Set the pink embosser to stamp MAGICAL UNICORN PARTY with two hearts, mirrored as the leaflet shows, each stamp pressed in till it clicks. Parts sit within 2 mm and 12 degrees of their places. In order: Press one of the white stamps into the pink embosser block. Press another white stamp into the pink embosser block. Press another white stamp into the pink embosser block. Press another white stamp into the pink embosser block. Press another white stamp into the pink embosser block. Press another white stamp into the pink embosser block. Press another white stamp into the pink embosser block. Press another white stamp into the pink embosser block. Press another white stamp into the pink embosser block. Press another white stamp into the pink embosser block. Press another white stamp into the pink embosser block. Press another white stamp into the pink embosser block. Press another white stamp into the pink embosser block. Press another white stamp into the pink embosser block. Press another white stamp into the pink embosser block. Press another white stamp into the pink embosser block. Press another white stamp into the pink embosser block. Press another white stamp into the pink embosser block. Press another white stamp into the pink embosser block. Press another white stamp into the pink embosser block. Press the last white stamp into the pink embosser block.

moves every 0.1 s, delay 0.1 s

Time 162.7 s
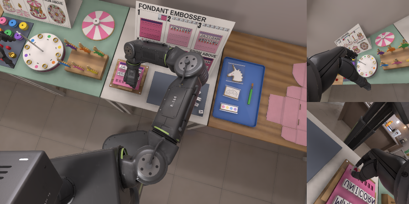C579 R475712319499600500474500403007t513526604i513553605m506538553r492535547l482535543e530632303 L376638325500600500517500401081t513510603i518411604m503410605r489410602l476412586e329596245

R500508500
R501509499
R501508499
R501507499
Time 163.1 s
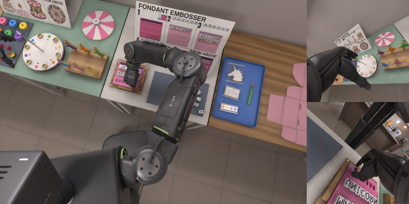C579 R475714319500600500474500403007t513526604i513553605m506538553r492535547l482535543e529633304 L376638325500600500517500401081t513510603i518411604m503410605r489410602l476412586e329596245

R500506499
R500505499
R500504499
hold
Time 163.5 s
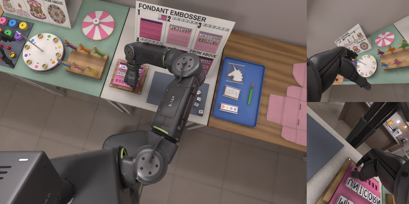C579 R475716319500600500474500403007t513526604i513553605m506538553r492535547l482535543e528635304 L376638325500600500517500401081t513510603i518411604m503410605r489410602l476412586e329596245

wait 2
R501501499t501506498i501494498
R501500499t501500500i500499500
R501499499t500499500i500501500
R501498499t500498500i500502500
R501495499
R502492499500502500500
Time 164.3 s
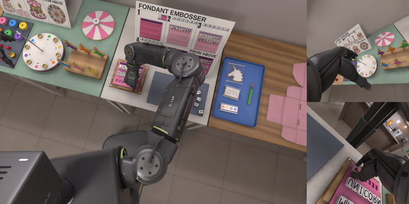C579 R475716319500600500474500403010t513524604i513555605m506538553r492535547l482535543e528635304 L376638325500600500517500401081t513510603i518411604m503410605r489410602l476412586e329596245

R506485498500508499500
R512479497500516499500e520486491
R521478496499529498500t500499500m500499504r500500501l500499503
R529482494498539497500i500501500m500500505r500499505
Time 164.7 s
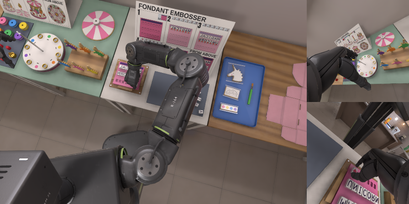C579 R477713319501600500467500406011t513523604i513556605m506538553r492535547l482535543e532632302 L376638325500600500517500401081t513510603i518411604m503410605r489410602l476412586e329596245

R535488493497546497500m500500505l501498503
R536491493497549497500m500500502l501499504e549493460 Le502500502
R537493493497550498500m500500502e547496456
R536495493496550498500r500500502e544501451
